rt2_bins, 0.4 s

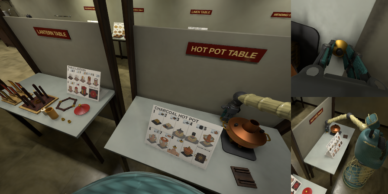R 893 -452 43, 0 0 -100, 100 -5 0, 36. Base. Camera 131 23 811, 71 22 -67, 29 -96 0

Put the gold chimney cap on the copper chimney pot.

0 128 128 128 128 128 128 255 128 128 128
